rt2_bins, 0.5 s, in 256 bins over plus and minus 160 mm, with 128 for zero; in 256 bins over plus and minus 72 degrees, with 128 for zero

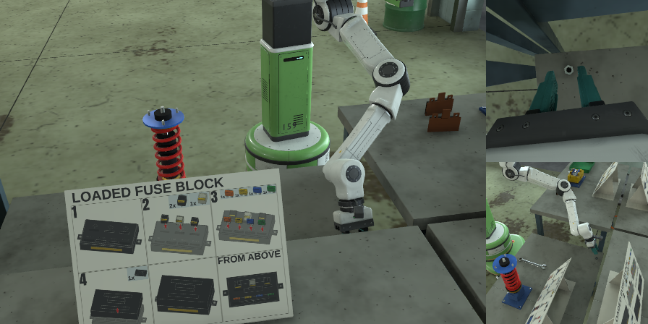R 989 -215 93, 46 -3 -89, -7 -100 0, 33. Base. Camera 1956 -812 1079, -82 24 -53, 30 95 -4

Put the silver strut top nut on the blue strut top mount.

0 134 129 116 129 128 128 164 128 128 128
